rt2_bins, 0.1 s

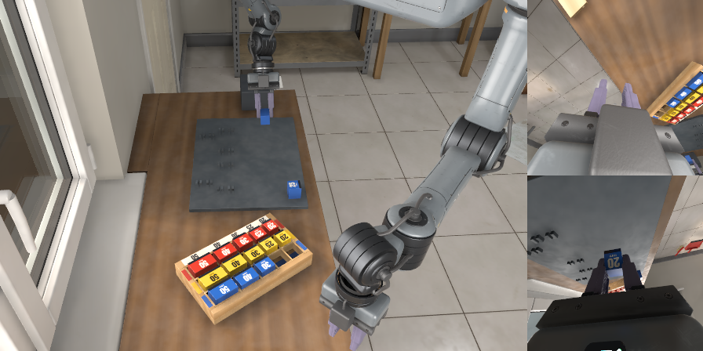R -84 -399 95, 38 38 -84, -65 76 5, 27. L 460 213 204, 0 0 -100, 0 -100 0, 30. Base. Camera 895 374 946, -59 -46 -66, -63 78 1

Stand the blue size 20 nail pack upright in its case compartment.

0 129 129 128 129 154 117 188 128 128 128 128 128 128 173 128 128 128
